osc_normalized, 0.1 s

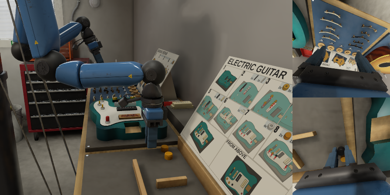R 400 -386 908, -1 0 -100, 14 99 0, 24. L 352 286 1065, 37 0 -93, 0 100 0, 94. Base. Camera 151 -1036 1260, 32 90 -28, 94 -33 1

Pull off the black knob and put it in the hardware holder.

[-0.003, 0.001, -0.037, 0.000, 0.000, 0.000, 0.68, 0.000, 0.000, 0.000, 0.000, 0.000, 0.000, -1.00, 0.000, 0.000, 0.000]
